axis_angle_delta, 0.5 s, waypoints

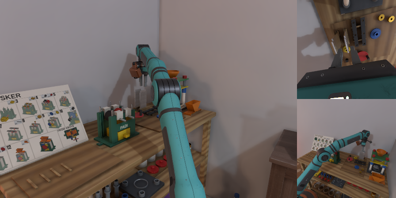R 821 -524 200, 0 0 -100, -99 -10 0, 25. Base. Camera -149 453 464, 66 -70 -26, -73 -69 0

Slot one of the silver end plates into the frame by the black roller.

position: 0.1 0.1 -4.7; rotation: -1.00 -0.08 -0.06 0.1
base: 0.0 0.0 0.0
